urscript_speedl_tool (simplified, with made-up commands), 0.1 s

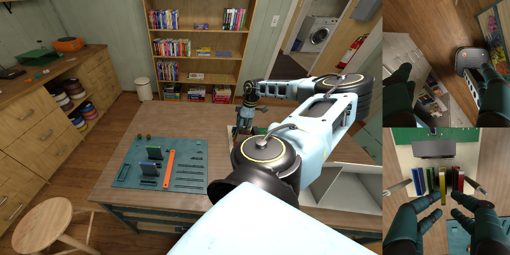R 264 522 551, -1 100 -2, -13 -2 -99, 14, tips 19 -15 130, 19 15 131, -19 16 130, -19 -15 131. L -409 431 -232, 0 100 0, 58 0 82, 112, tips 19 66 131, 19 -66 131, -19 -66 131, -19 66 131. Base. Head -55 44. Camera 661, 0 70 72, 100 0 0

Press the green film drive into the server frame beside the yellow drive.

right: speedl(in_tool([-0.243, 0.093, -0.007, 0.00, 0.00, 0.00]), a=5)
right: rq_move(214)
right: set_thumb([0.000, 0.000, 0.000])
right: set_index([0.000, 0.000, 0.000])
right: set_middle([0.000, 0.019, 0.010])
right: set_ring([0.000, 0.000, 0.000])
left: speedl(in_tool([0.000, 0.000, 0.000, 0.00, 0.00, 0.00]), a=5)
left: rq_move(0)
left: set_thumb([0.000, 0.000, 0.000])
left: set_index([0.000, 0.000, 0.000])
left: set_middle([0.000, 0.000, 0.000])
left: set_ring([0.000, 0.000, 0.000])
set_base([0.000, 0.000, 0.00])
set_head([0.00, 0.00])
